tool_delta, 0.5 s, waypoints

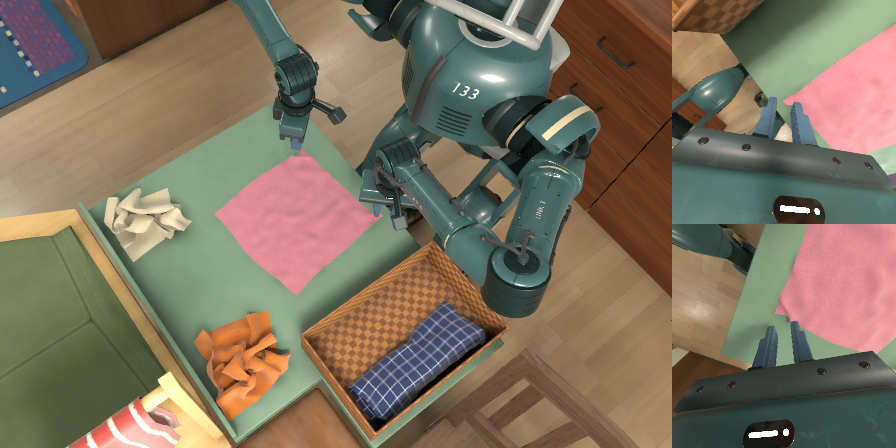R -30 1148 722, 0 100 -1, -18 -1 -98, 20. L 147 1155 563, 1 100 1, -99 1 13, 21. Base. Camera 1212, 4 91 42, 100 -4 0

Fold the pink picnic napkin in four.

R500474508500500496503 L501499500500501500500 B500500500
